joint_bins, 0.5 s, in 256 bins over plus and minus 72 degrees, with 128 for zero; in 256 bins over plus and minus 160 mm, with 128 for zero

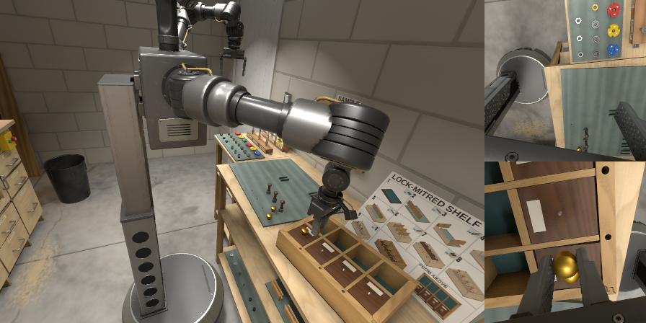R joints 95 62 -120 106 -64 -4 28, 436 -449 1005, 0 1 -100, -97 -25 0, 24. L joints 156 46 -137 111 -83 41 -150, 423 403 1372, 0 0 -100, 94 -33 0, 110. Torso joints 907. Base. Camera -40 -836 1519, 37 80 -47, 92 -38 8

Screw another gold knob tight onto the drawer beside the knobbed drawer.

121 129 127 117 135 128 110 48 128 128 128 128 128 128 128 255 128 128 128 128
